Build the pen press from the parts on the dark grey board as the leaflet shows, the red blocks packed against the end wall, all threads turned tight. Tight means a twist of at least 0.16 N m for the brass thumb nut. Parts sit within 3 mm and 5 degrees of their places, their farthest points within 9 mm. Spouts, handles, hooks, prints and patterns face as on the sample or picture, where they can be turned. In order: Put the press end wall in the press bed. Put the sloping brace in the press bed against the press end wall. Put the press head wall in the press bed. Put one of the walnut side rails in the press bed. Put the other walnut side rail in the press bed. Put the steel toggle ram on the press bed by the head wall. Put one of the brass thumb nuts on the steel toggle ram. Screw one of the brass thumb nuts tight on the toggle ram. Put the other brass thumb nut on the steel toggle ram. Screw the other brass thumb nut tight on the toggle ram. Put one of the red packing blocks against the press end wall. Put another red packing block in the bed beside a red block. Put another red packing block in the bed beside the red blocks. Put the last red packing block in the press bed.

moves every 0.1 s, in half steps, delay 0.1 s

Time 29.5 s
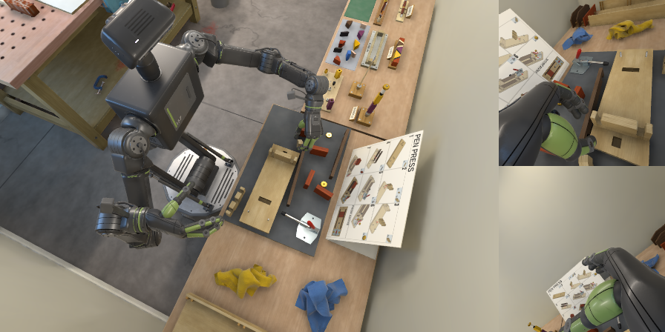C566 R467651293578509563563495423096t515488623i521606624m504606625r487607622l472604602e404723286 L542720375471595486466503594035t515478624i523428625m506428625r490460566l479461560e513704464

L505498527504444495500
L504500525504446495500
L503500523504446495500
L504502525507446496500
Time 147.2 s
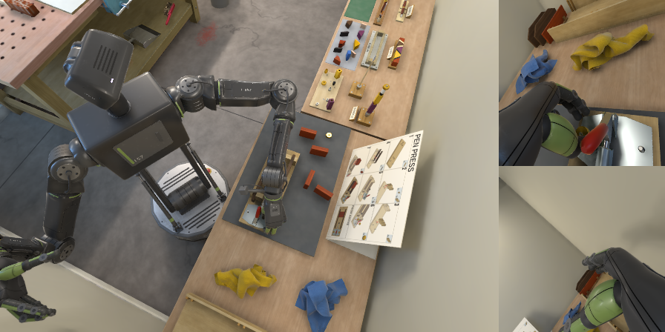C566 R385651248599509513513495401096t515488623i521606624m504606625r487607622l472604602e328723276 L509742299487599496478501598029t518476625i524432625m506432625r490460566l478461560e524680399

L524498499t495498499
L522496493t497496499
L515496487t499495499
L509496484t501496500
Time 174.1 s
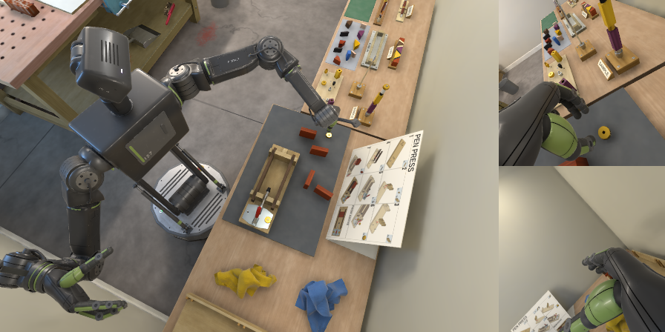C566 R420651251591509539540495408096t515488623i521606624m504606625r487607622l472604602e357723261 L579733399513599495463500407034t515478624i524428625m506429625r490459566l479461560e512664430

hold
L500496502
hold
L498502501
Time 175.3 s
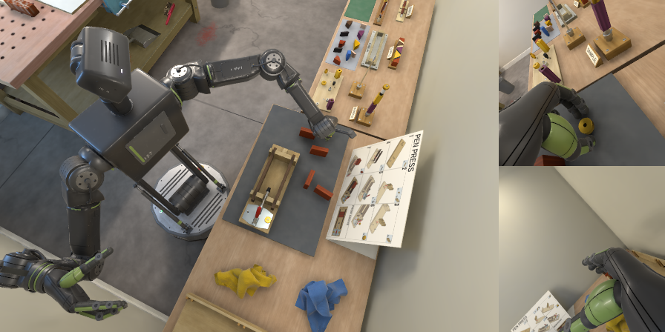C566 R420651251591509539540495408096t515488623i521606624m504606625r487607622l472604602e357723261 L582748398513599495462500408034t515478624i524428625m506429625r490459566l479461560e514672425

hold
hold
Lt500494500i500504500m500504500
hold
Lt500494500i500504500m500504500
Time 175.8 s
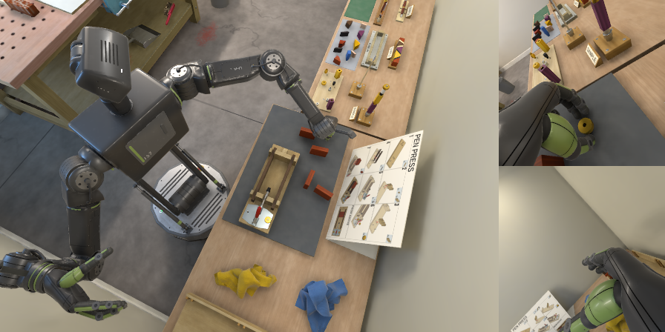C566 R420651251591509539540495409096t515488623i521606624m504606625r487607622l472604602e357723261 L582748398513599495462501408030t515475624i524430625m506430625r490459566l479461560e514672425

Lt500495500i500504500m500505500
Lt500496500i500504500
Lt500496500i500505500m500505500
Lt500501500i499500500m500505500
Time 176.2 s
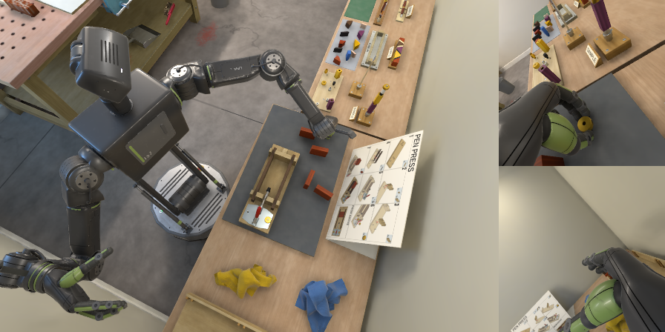C566 R420651251591509539540495409096t515488623i521606624m504606625r487607622l472604602e357723261 L582748398513599495462501408021t515470625i524435625m506433625r490459566l479461560e514672425

Lm500505500
Lt501497499i500502499m500501499
Lt501491498i500504499m500502499r500500499l500500499
Lt501487497i500506499m500504498r500500497l500500497
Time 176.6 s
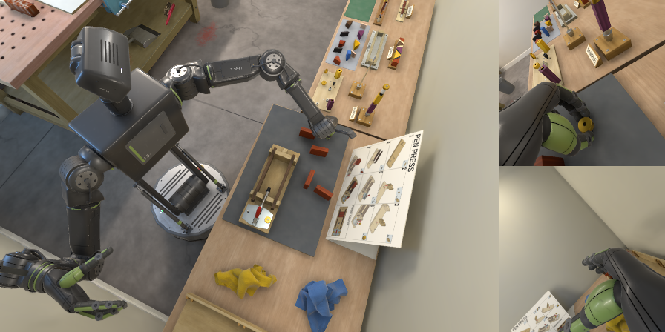C566 R420651251591509539540495409096t515488623i521606624m504606625r487607622l472604602e357723261 L582748398513599495462501408020t515470625i524435625m506434625r490460566l479461560e514672425

Lt501487496i499507498m500506498l501500497
Lt501489497r500500497
Lr500500497l501499497
Lt502489497
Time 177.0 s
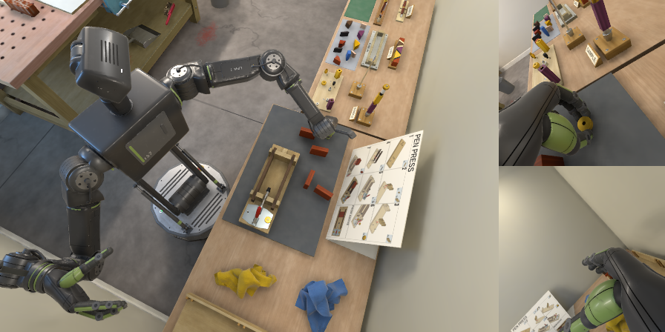C566 R420651251591509539540495408096t515488623i521606624m504606625r487607622l472604602e357723261 L582748398513599495462500408017t514468624i524436625m507435625r490460563l479461557e514672425

Lr500500497l500500498
Lr500500497l500500498
hold
L498494501r499499498l500499498
L498472501
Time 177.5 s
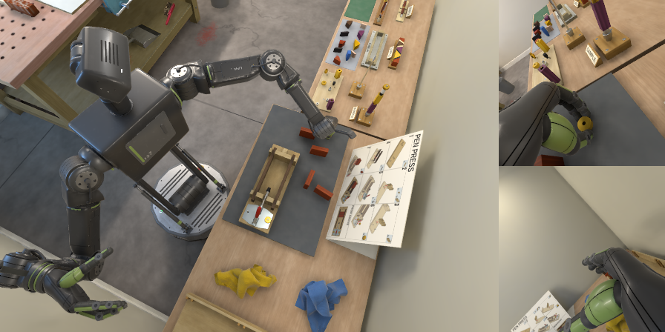C566 R420651251591509539540495408096t515488623i521606624m504606625r487607622l472604602e357723261 L582748398513599495462500408017t514468624i524436625m507435625r491460559l479460553e514672425

L500442502
L500416502r500499499l500499499
L495400497
L481402483500498500500
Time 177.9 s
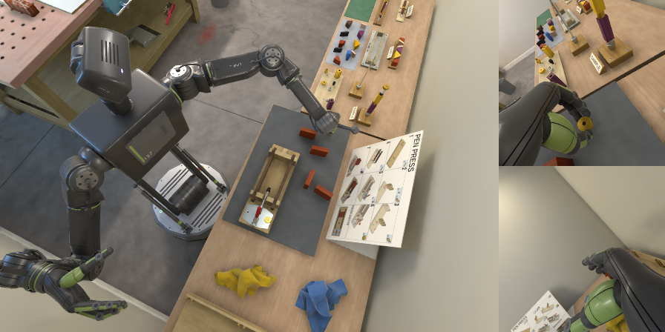C566 R420651251591509539540495408096t515488623i521606624m504606625r487607622l472604602e357723261 L582738398513599495462500408017t514468624i524436625m507435625r490459557l479459552e513668428

L465412467500494502500t503489497r500499499
L446434450500488500500e497466485
L435454437500484500500e504474468
L429472429500480500500e506482456
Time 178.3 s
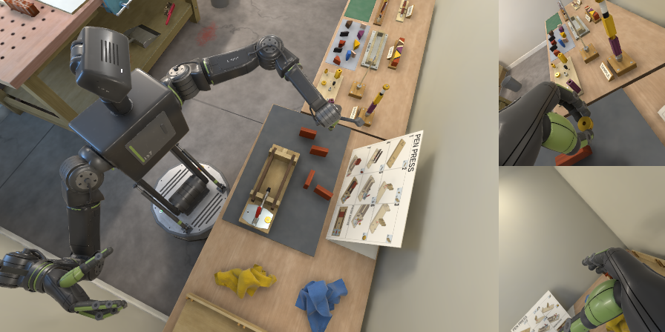C566 R420651251591509539540495409096t515488623i521606624m504606625r487607622l472604602e357723261 L575720391513599495466500406017t515468624i524436625m507435625r490458556l478459551e512660428

L425484428500476500500e508490449
L423492428500474500500e506486440
L425498428500474500500e502476433
L425498428500474500500e497470427
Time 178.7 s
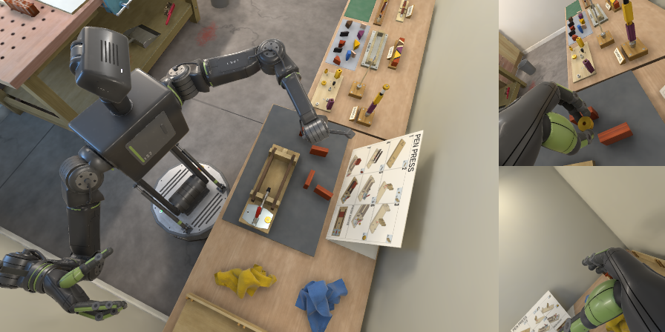C566 R420651251591509539540495408096t515488623i521606624m504606625r487607622l472604602e357723261 L559716376514599497482500402017t516468624i524436625m507435625r490458556l478459551e513657418

L425498426500474502500e494476424
L425500428500474502500e490478423
L425500428500474500500e489488427
L427498429498474500500t500488497m499504499e488494431
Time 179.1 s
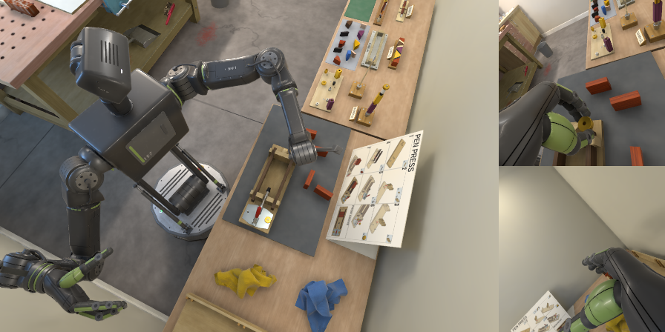C566 R420651250591509539540495408096t515488623i521606624m504606625r487607622l472604602e357723261 L543716360514599501501500400017t516468624i524436625m507435625r490458556l478459551e512651402

L427500429498474501500e481488425
L427498429500474502500e475488424
L427498429500474500500
L426500431498474500500
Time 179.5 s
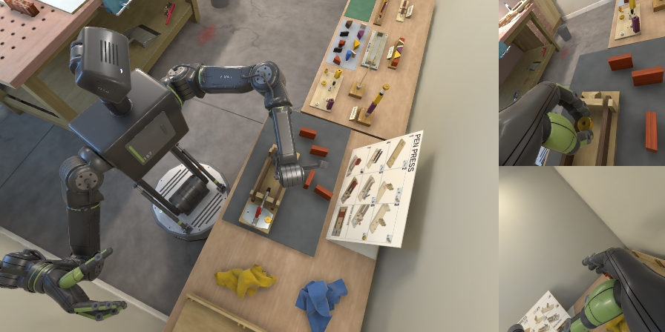C566 R419651250591509539540495408096t515488623i521606624m504606625r487607622l472604602e357723261 L527716344514599503521500402017t514468624i524436625m506435625r490458556l478459551e508649386

L426498431498476501500
L426500433500476502500
L428504431500476500500
L426510431498478500500t503489496i498507498
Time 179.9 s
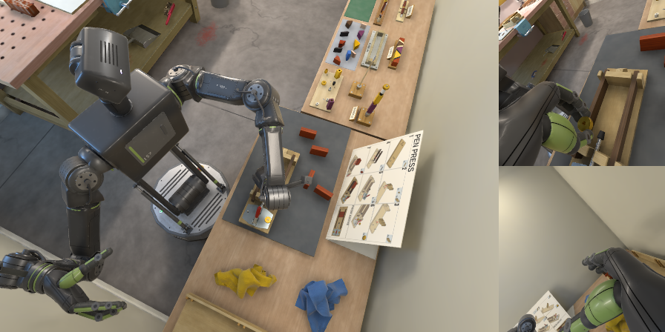C566 R419651250591509539540495408096t515488623i521606624m504606625r487607622l472604602e357723261 L513716330513599505537500407017t514468624i524436625m506435625r490458556l478459551e502652371

L428516433498482500500
L435534439498486501500
L446552450e473562450
L470564472498498500500e490574475
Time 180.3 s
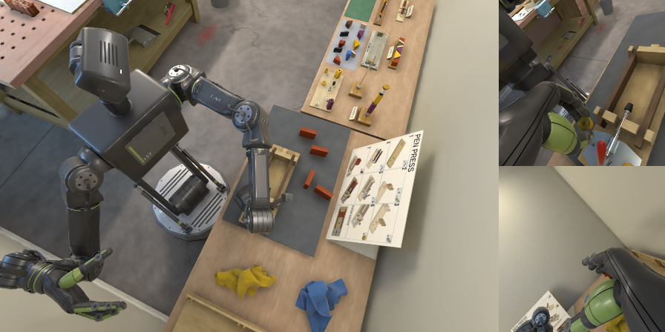C566 R419651250591509539540495408096t515488623i521606624m504606625r487607622l472604602e357723261 L496721313512599508552500415017t515468624i523436625m506435625r490458556l478459551e494658357

L491568494e500570490
Re502500500 L499556504e502556499
Re504502501 L501538504e500542500
L499518504500500500500
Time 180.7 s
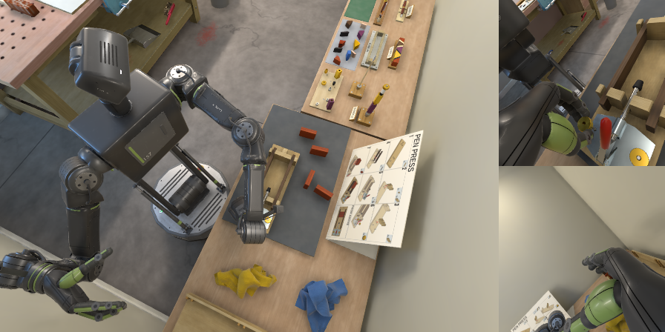C566 R420651250591509539540495408096t515488623i521606624m504606625r487607622l472604602e357723261 L492735309512599507553500415017t515468624i523436625m506435625r490458556l478459551e494672354

Lt501489497
hold
hold
hold
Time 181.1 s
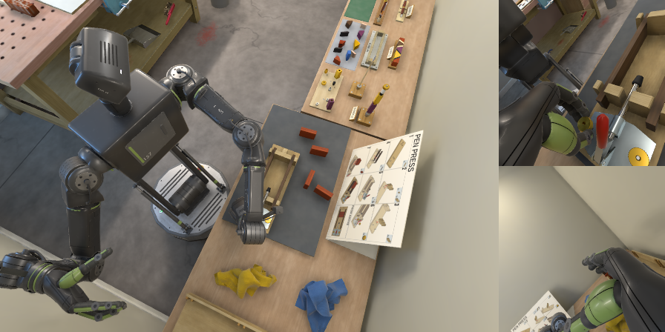C566 R419651250591509539540495408096t515488623i521606624m504606625r487607622l472604602e358723261 L491737309512599508553500415017t515468624i523436625m506435625r490458556l478459551e493675354

hold
L501496502
hold
L501498504
hold
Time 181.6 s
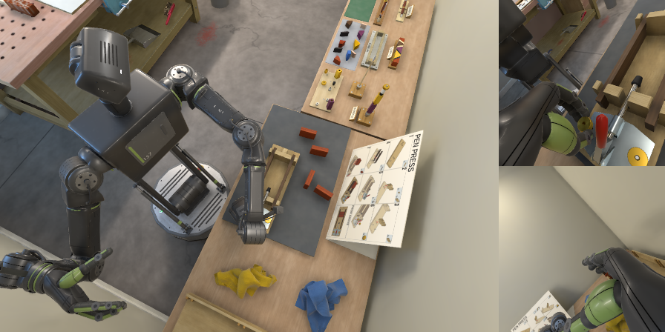C566 R419651250591509539540495408096t515488623i521606624m504606625r487607622l472604602e358723261 L492737309512599507553500415017t515468624i523436625m506435625r490458556l478459551e494675354

hold
hold
L497498505
L496500507498498501500
hold
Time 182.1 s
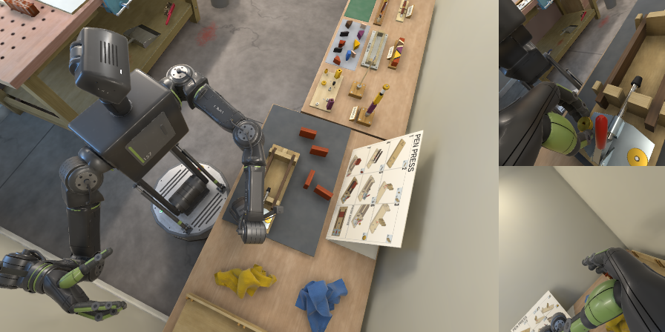C566 R419651250591509539540495408096t515488623i521606624m504606625r487607622l472604602e358723261 L492737310512599508553500415017t515468624i523436625m506435625r490458556l478459551e494675354

L499500504
hold
hold
hold
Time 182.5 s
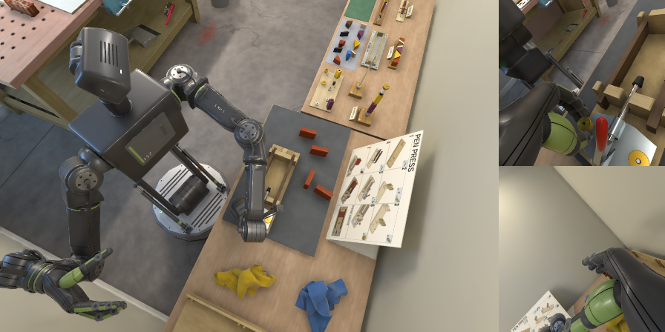C566 R419651250591509539540495408096t515488623i521606624m504606625r487607622l472604602e358723261 L491738310511599507554500416017t515468624i523436625m506435625r490458556l478459551e495675355

L500498502502498499500
L500502502
L500506502500500500500t500490497
L500508502
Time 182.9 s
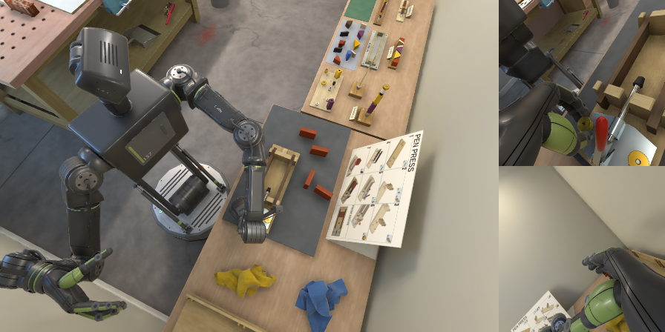C566 R419651250591509539540495408096t515488623i521606624m504606625r487607622l472604602e358723261 L491738310511599508554501416017t515468624i523436625m506435625r490458556l478459551e494676354

L501508504
L499504504
hold
L500498502
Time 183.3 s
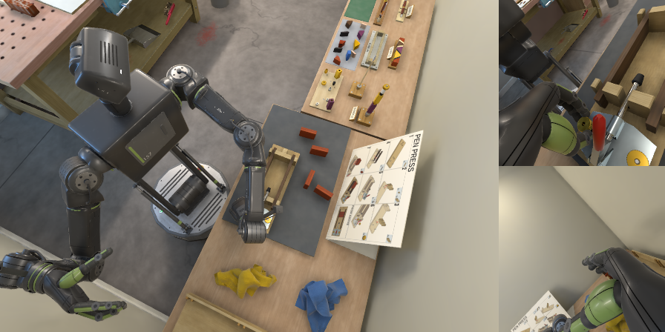C566 R419651250591509539540495408096t515488623i521606624m504606625r487607622l472604602e358723261 L492740310511599508554500416017t513468624i523436625m506435625r490458556l478459551e494677355

Lt502489497m501505498
hold
L500502502
L500506502e497516495
L501508502e498520500
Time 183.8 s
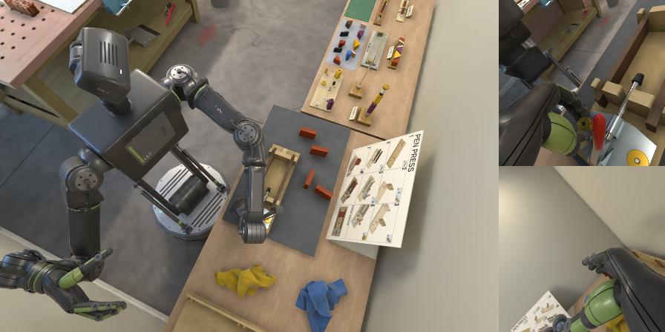C566 R419651250591509539540495408096t515488623i521606624m504606625r487607622l472604602e358723261 L492740310511599508554500416017t513468624i523436625m507435625r490458556l478459551e494677354

L501506502500506500500e496512499
L499500504500534500500t503490498i499507498e495498497
L497500503500564500500
L497498505500578500500
